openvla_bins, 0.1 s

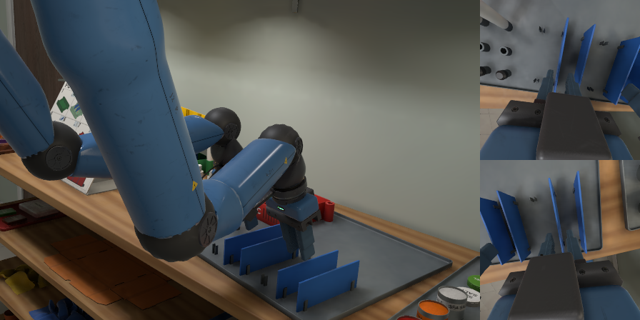R 115 167 1012, 21 86 46, 62 24 -74, 27. L 12 128 1135, 21 86 46, 63 24 -74, 27. Base. Camera 527, 6 -96 -27

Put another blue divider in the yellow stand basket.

128 129 129 128 128 128 73 128 128 128 128 128 128 73 128 128 128
